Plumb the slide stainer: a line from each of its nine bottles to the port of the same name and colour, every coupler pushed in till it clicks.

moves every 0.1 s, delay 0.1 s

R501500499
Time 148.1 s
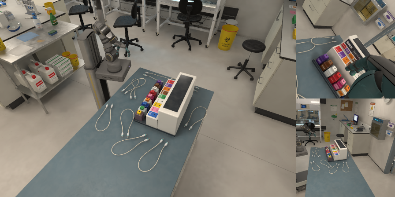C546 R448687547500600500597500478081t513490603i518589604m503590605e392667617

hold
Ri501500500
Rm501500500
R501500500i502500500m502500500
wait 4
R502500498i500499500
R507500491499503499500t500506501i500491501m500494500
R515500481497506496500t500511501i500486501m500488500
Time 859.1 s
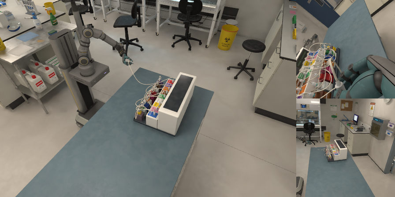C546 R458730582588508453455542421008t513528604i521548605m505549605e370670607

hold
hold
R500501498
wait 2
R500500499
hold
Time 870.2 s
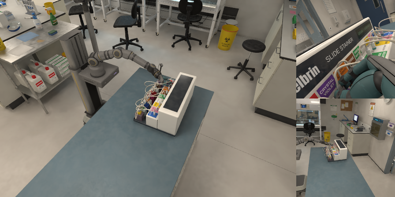C546 R541740522593530478477500403005t512529604i518543606m506549605e433708586

R499501500t504527488i498486493m499487493
R499504500t504529486i498485493m498485493
R499507500i498485493
R500509499
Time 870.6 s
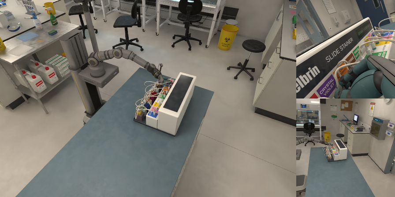C546 R541740522593530478477500403004t512529604i518542605m505549605e433707586

R500512499
R500513500
R501515500
R501517500
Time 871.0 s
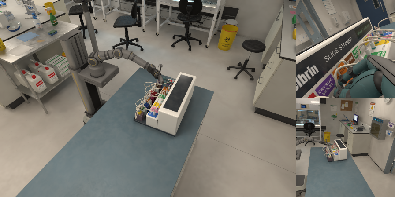C546 R541741522593529477477499403003t514529604i521542605m500548605e433708586

R501518499
hold
hold
hold
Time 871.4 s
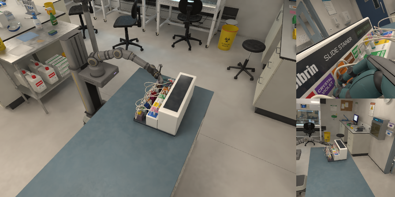C546 R541742522593529477477499403004t515530604i521543606m500548605e434709586

R500507499i494485493
R500500500t500519492i496492496m504491495
R500498500t498502498i499505499m505503498
R500498499t497489500i500517500m504512500
R499498499t498486501i500517500m502512501
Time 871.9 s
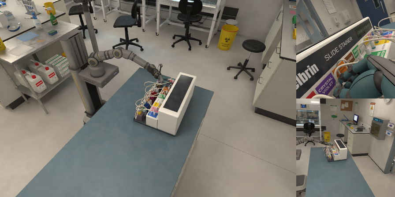C546 R541741522593530478477499403006t515530604i521545606m503550605e433708586

Rt498485501i500516499m501511501
R495496500t499492500i497511498m501504500
R489494502t499495500m500501500
R479491504t500498500e491475517
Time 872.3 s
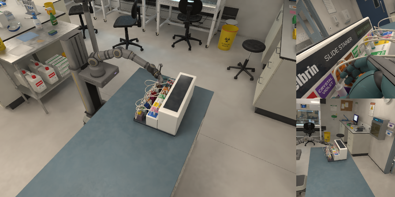C546 R541741522593531478477500403035t513516604i521564605m505562605e433707586

R471488506i499500500e487468522
R470489506t500501500i500498501e485469521
R473490505i501497501e486475516
R483495503t500502500i501497501
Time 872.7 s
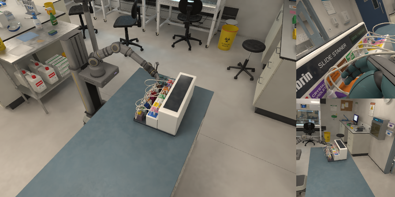C546 R532738524593530478477499403037t512514604i518566604m505562605e429698592

R491497501t500502500i501497501
hold
Ri501498500
Rt500501500
hold
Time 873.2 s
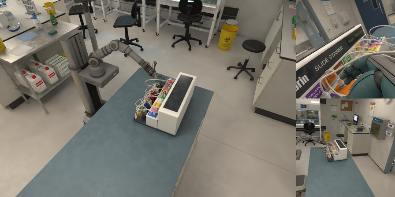C546 R529737525593530478477500403033t513516604i520562606m505562605e427694594

R496499501t500494500i500506500m500506500
R491497503501500501500t500489500i500512500m500511500
R481493508501500502500t500484500i500516500m500516500
R470489514501500503500t500484500i500516500m500516500
R459485519501500504500
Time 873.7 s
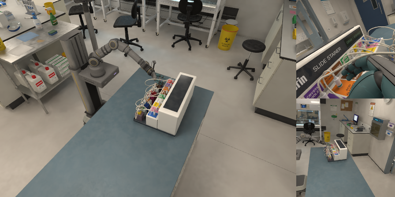C546 R527736526592531478477500403053t513507605i520573606m505573606e425692595

R451483523502500505500
R448481524502500506500t500498500
R448480524502500507500
R452479522502500507500
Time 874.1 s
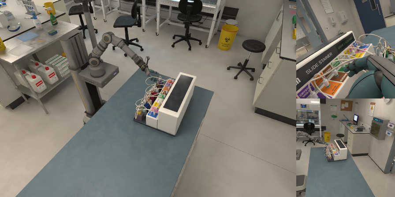C546 R511730534591537479477500403075t512496605i520583605m505583605e414680599

R459477518502501508500
R466474515502501509500
R473472512503500510500
R476469511503500511500
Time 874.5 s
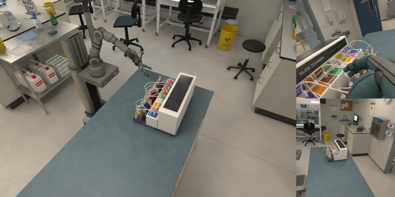C546 R499724539588543479477500403075t512496605i520583605m505583605e398670598

R478467511503500512500
R478465511503500512500
R477465511503500512500
R479467509503500511500
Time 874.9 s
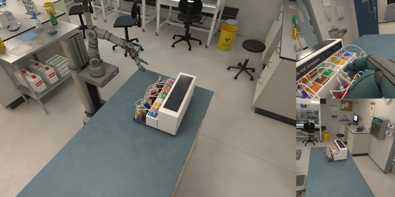C546 R491714543582554480476500403075t512496605i520583605m505583605e385667596

R483474508503500509500
R489482505502500507500
hold
R498496500
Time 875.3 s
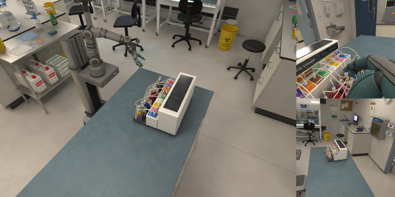C546 R485705546575564482476501403075t512496605i520583605m505583605e378666594

hold
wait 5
R501500498
hold
hold
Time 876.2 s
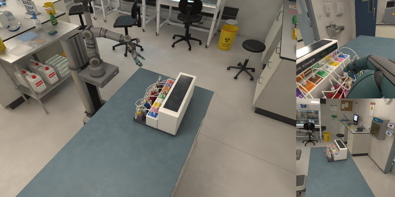C546 R484704546574565482476500403075t512496605i520583605m505583605e378666594

R500500499
hold
hold
hold
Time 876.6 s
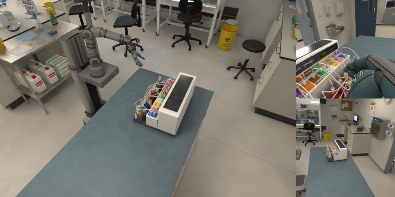C546 R485704546574565482476500403075t512496605i520583605m505583605e378666594

hold
hold
hold
hold
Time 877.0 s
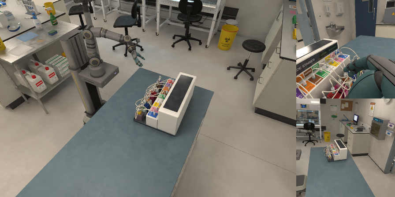C546 R484704546574565482476500403075t512496605i520583605m505583605e378666594

done
